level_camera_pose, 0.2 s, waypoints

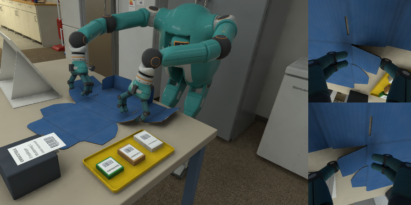R -302 421 877, 5 95 -30, 82 -20 -53, 52, tips 0 -35 133, 12 34 134, -12 34 134. L -63 422 715, -30 95 -8, 77 19 -61, 51, tips 0 35 133, 12 -34 134, -12 -34 134. Base. Camera 443, 3 45 89, 100 -7 0
R425605469505595470582480447052t500500500i500500500m500500500 L484605429470595492577519439051t500500500i500500500m500500500 B500500500

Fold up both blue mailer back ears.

R427602467505595471582480447042t500503499i500499500m500499500 L482602431470595492577519439043t500498499i500501500m500501500
